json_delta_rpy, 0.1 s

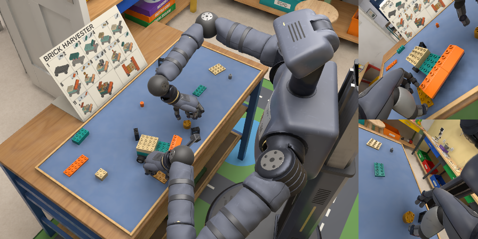R 395 -119 811, 0 -1 -100, -91 -42 1, 49, tips 15 15 124, 24 79 125, 6 79 125, -10 40 67, -21 39 60. L 431 130 780, 0 0 -100, -93 37 1, 29, tips 15 -16 124, 15 -77 125, 7 -44 74, -10 -41 66, -21 -39 59. Base. Camera 191 772 1859, 17 -63 -76, -97 -25 0

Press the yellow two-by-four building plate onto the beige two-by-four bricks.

{"left": {"position": {"x": -0.5, "y": -0.1, "z": -2.4}}}
